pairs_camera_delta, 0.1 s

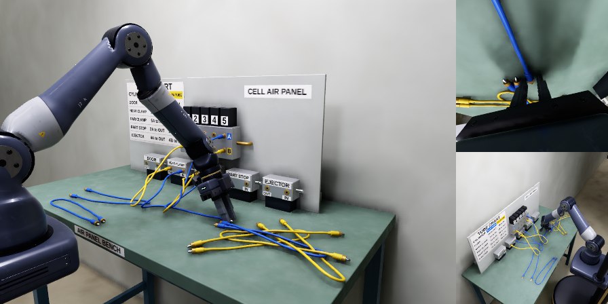R 3 189 963, 39 92 -6, 52 -16 84, 22. Base. Camera 390, -1 -98 -20

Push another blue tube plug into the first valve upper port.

position x=-9 y=+0 z=+5 rotation rx=+0.0 ry=-0.1 rz=+0.1 | base forward=+0 left=+0 turn_left=+0.0
